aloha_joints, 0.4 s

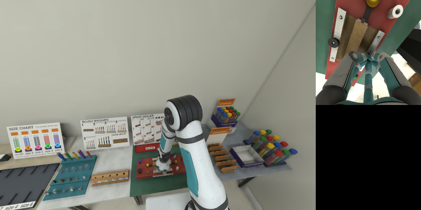R joints -17 34 138 0 9 -135, 375 98 90, 0 0 -100, -88 47 0, 9, tips 0 -13 147, 11 -3 146, 8 11 147, -7 10 146, -10 -4 146. Torso joints 755. Base. Camera 27 177 956, 80 -9 -59, -11 -99 0
[-0.299, 0.586, 2.400, 0.004, 0.151, -2.362, 0.06, 0.000, -0.013, 0.147, 0.011, -0.003, 0.146, 0.008, 0.011, 0.147, -0.007, 0.010, 0.146, -0.010, -0.004, 0.146, 0.755, 0.000, 0.000, 0.000]

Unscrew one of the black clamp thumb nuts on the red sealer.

[-0.298, 0.571, 2.407, 0.004, 0.162, -2.371, 0.05, 0.000, -0.012, 0.147, 0.011, -0.004, 0.147, 0.007, 0.009, 0.147, -0.007, 0.009, 0.146, -0.013, -0.003, 0.148, 0.755, 0.000, 0.000, 0.000]
